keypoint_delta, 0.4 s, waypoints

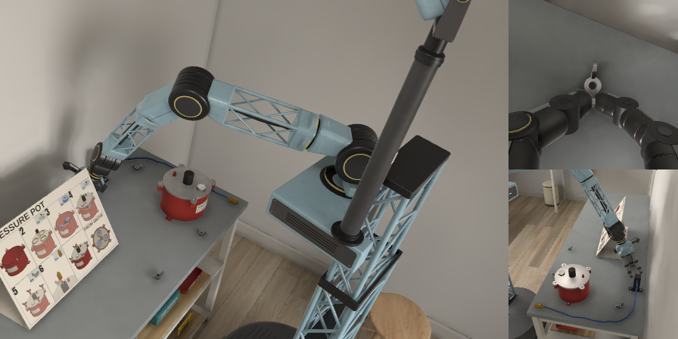R -367 1321 1447, -41 90 13, 16 -8 98, 0, tips 0 -12 175, 30 110 168, 0 9 177, -30 111 168. Camera 1355, 13 58 80, 97 -23 0

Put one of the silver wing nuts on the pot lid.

R523469506497498500497498500t500510496i500487507m500484493r500488507
